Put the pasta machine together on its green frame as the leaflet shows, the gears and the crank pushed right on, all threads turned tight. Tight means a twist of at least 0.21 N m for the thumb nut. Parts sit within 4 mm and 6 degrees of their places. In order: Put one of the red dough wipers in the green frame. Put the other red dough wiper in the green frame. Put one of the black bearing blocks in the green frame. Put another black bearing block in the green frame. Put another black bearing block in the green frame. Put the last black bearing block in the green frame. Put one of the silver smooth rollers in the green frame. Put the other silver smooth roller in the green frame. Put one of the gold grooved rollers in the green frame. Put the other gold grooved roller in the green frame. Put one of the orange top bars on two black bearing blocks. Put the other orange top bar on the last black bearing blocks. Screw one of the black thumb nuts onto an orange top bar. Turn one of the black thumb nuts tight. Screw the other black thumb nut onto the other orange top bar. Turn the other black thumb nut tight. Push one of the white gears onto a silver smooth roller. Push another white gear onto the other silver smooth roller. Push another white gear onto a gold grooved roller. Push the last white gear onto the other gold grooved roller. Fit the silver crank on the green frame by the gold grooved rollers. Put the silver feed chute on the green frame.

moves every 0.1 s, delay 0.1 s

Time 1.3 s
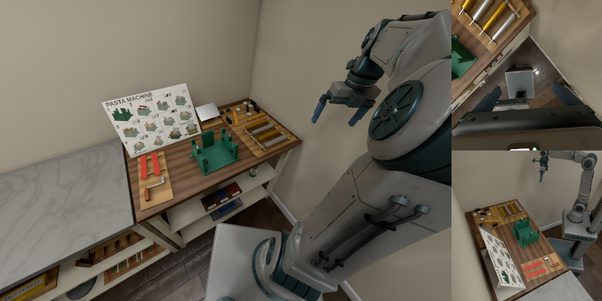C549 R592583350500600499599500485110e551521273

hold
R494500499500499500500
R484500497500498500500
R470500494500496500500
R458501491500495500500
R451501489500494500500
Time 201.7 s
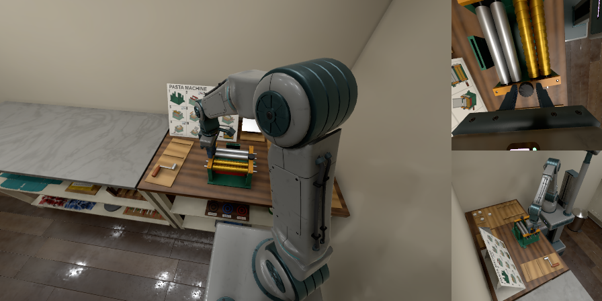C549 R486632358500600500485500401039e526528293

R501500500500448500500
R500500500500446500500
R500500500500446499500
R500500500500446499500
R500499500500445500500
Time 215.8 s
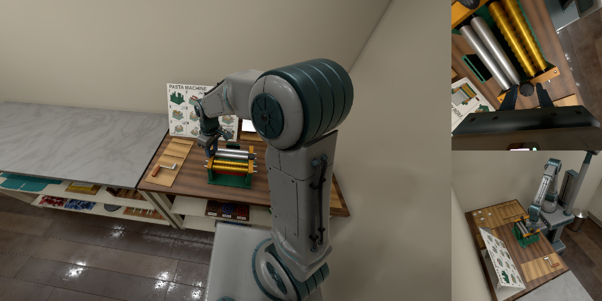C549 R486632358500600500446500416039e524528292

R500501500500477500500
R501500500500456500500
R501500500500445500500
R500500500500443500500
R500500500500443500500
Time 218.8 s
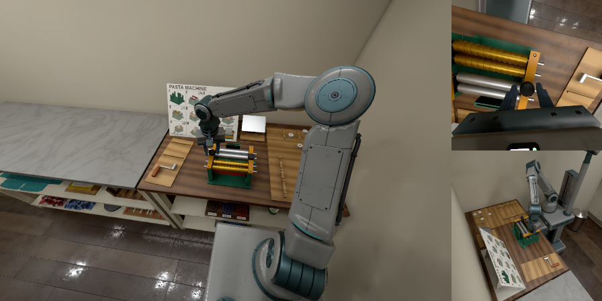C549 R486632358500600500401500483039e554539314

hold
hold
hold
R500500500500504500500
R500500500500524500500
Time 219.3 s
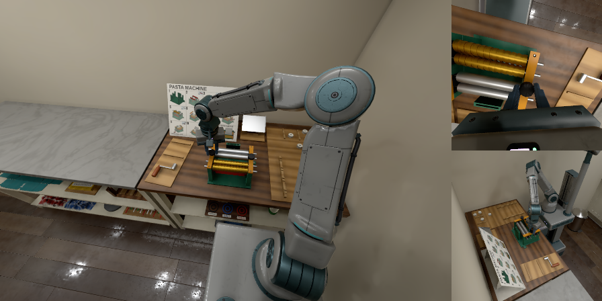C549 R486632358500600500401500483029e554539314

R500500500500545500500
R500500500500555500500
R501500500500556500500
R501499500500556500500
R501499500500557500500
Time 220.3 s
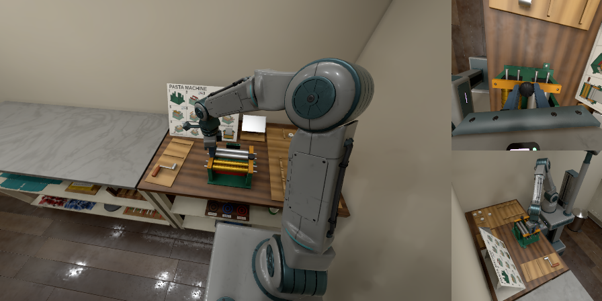C549 R486632358500600500506500600029e540531302

R501499499500556500500
R501499499500556500500
R501499499500557500500
R501499499500557500500
R501499499500557500500
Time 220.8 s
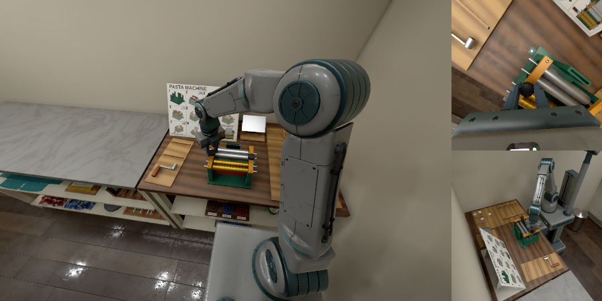C549 R486632358500600500589500545029e534529298

R501499499500557500500
R501499499500557500500e495499496
R500499499500557500500
R500499499500556500500
R500499499500556500500
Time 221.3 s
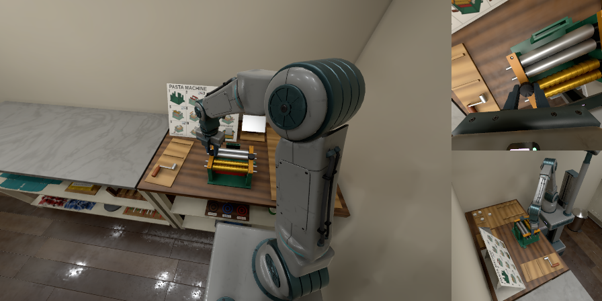C549 R486632358500600500583499445029e530529296

R500499499500557500500
R500499499500557500500
R500499499500557500500
R500499500500557500500
R500498500501553500500
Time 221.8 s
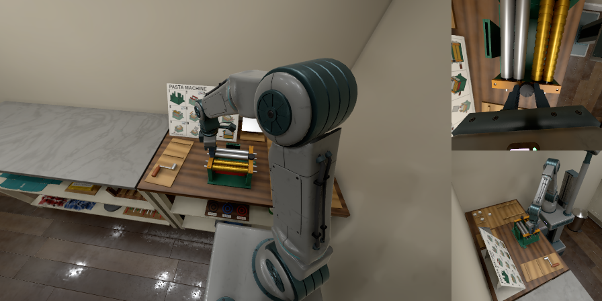C549 R486632358501600499494500400029e525529293

R500498500501533500500
R500498500500512500500
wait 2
R500498500501500500500
hold
R500499500500500500510
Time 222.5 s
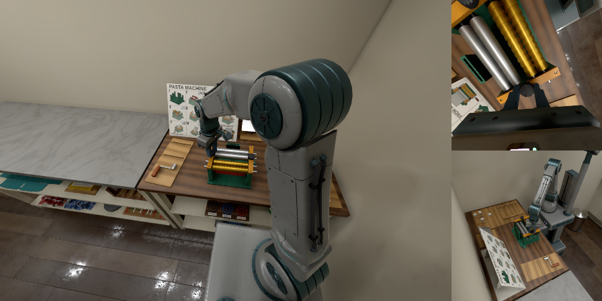C549 R486632358501600499446500416029e524529292

hold
hold
hold
R500501499500488500500
R500500500500465500500
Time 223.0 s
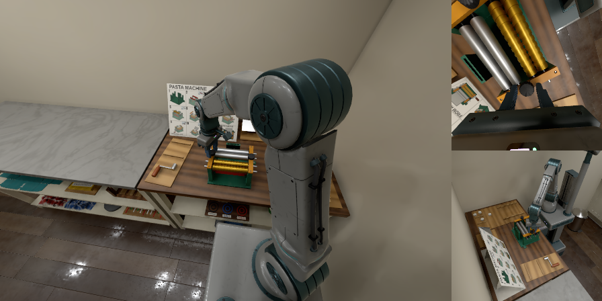C549 R486632358501600499452500412039e524529292

R501500500500449500500
R501500500500444500500
R500500500500444500500
R500500500500443500500
R501500500500443500500
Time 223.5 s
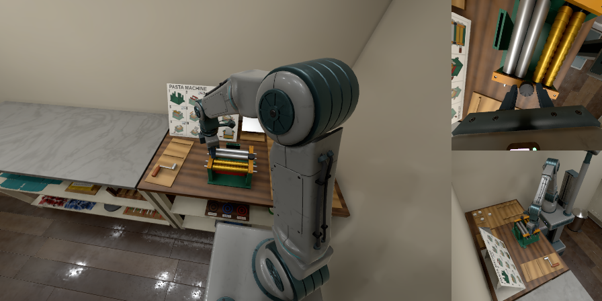C549 R486632358500600500547500412039e527529294

R501500500500443500500
R500500500500443500500
R500500500500443500500e511501507
R500500500500444499500
R501500500500444499500
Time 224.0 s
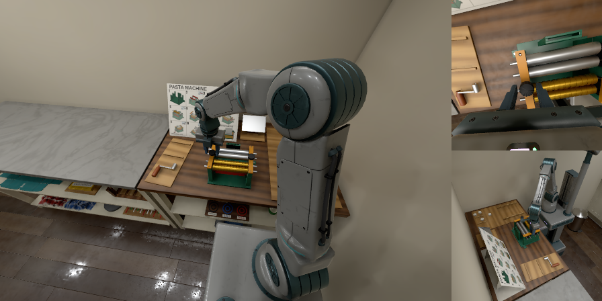C549 R486632358501600500600499497039e532529297

R500500500500443500500
R500500500500443500500
R500500500500443500500
R500500500500443500500
R500500500500444500500
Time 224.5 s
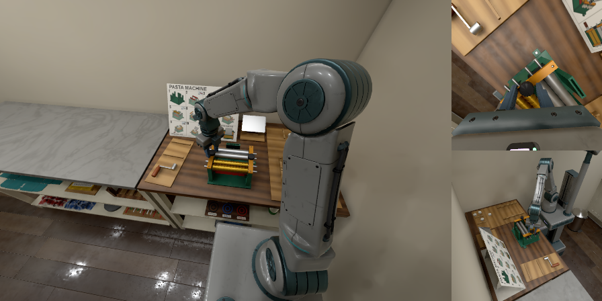C549 R486632358500600500561500579039e536530300

R501500500500444499500
R500500500500443499500e514505510
R500500500500443500500
R501500500499443500500
R500500499500443500500
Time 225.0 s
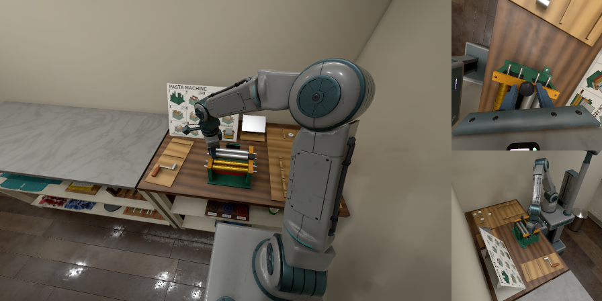C549 R486632358500600500452501588039e544533306

R499500500500444500500
R500500500500444500500
R500500500500443500500
R501500500500443500500
R500500500500456500500
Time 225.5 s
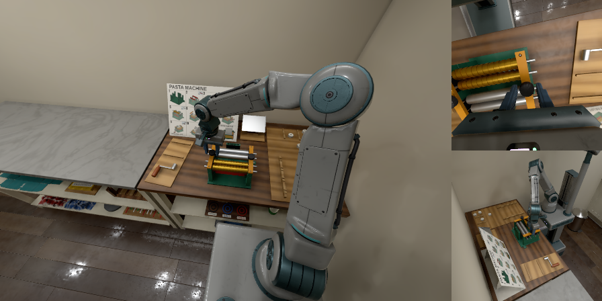C549 R486632358500600500400500503039e552537312

R500500500500478500500
hold
hold
R500500500500501500461
hold
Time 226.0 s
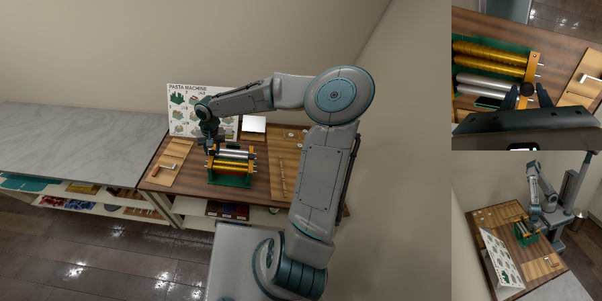C549 R486632358500600500401500483034e554539313

hold
hold
R501500500500512500500
R500500500500534500500
R500500500500550500500
R501500500500556500500
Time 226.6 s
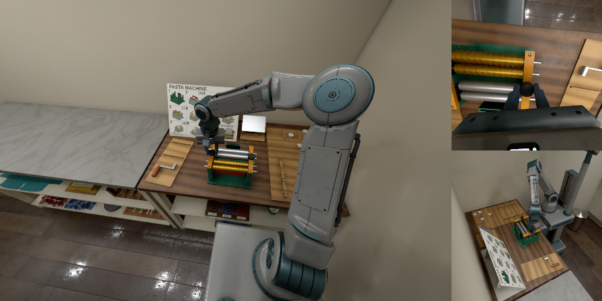C549 R486632358500600500400500506028e551537312

R501500500500556500500
R501500500500556500500
R501500500500556500500e488494490
R501500500500557500500
R501500500500557500500
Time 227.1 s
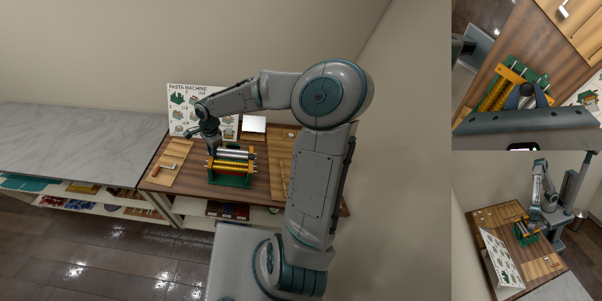C549 R486632358500600500453500589028e544533305

R501499500500556500500
R501499499500556500500
R501499499500556500500
R501499499500556500500
R501499499500556500500
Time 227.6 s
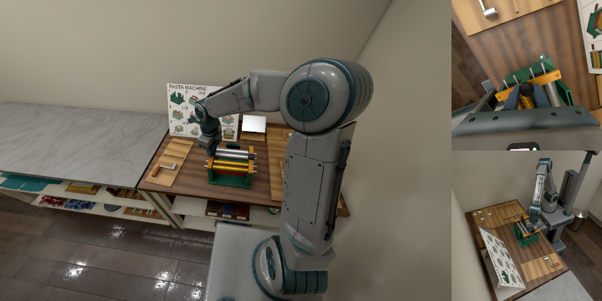C549 R486632358500600500553500585028e537530300

R501499499500556500500
R501499499500556500500
R501499499500556500500
R501499499500556500500
R501499499500556500500
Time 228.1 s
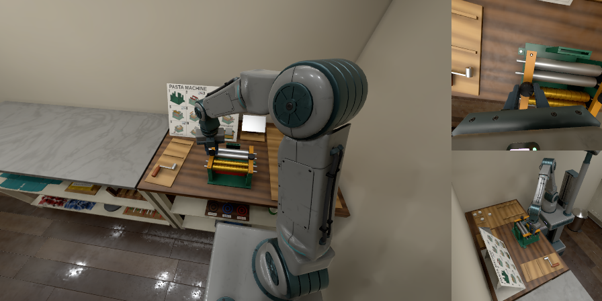C549 R486632358500600500600500498028e532529297

R500499499500556500500
R500499499500556500500
R500499499500556501500
R500499499500556501500
R500499499501556500500
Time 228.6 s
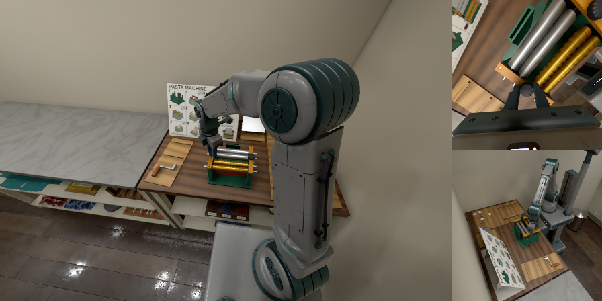C549 R486632358500600499541499409028e526529294

R500499499500545500500
R500499500500524500500
hold
hold
R501499500500512500500
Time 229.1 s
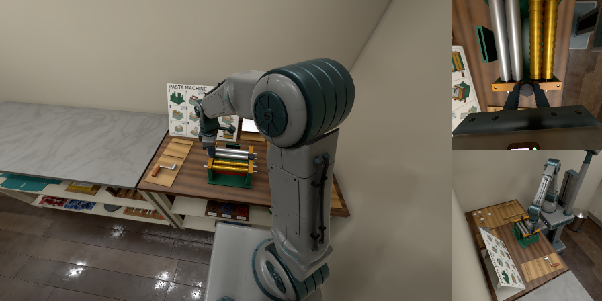C549 R486632358500600500492500400029e525529293

R501499500500522500500
R500499499500517500500
hold
R500499500500502500500
hold
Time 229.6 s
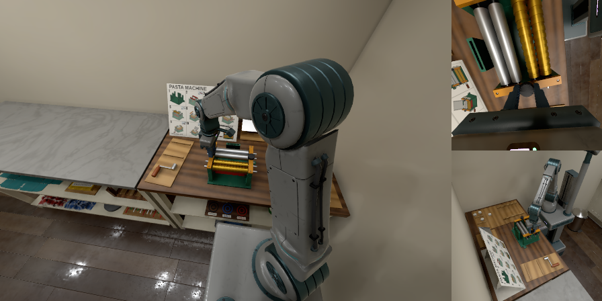C549 R486632358501600500472500404028e524528292

R500499500500502500511
hold
hold
R500500500500500500500
hold
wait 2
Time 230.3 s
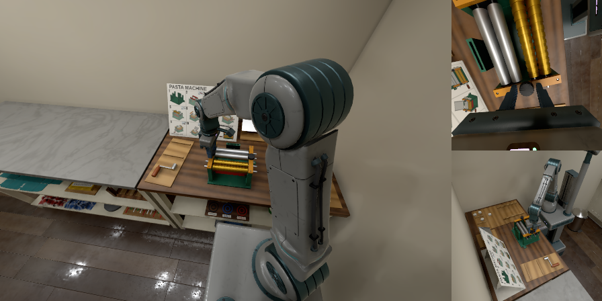C549 R486632358501600500471500404039e524529293

hold
R501501500
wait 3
R500490499
R503482500500501500505
R514480504500504500500
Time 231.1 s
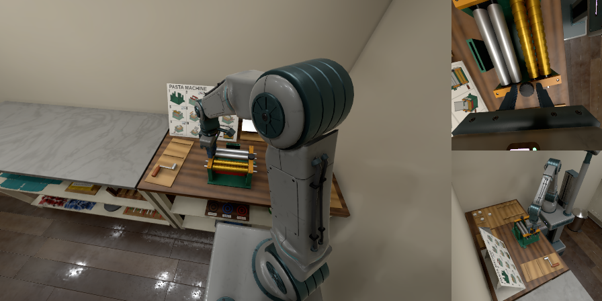C549 R487631358501600499471500404039e524528292

R528485509500507500500
R540493513500509500500
R548500514500510500500
R550504515500510500500
R551504516500510500500
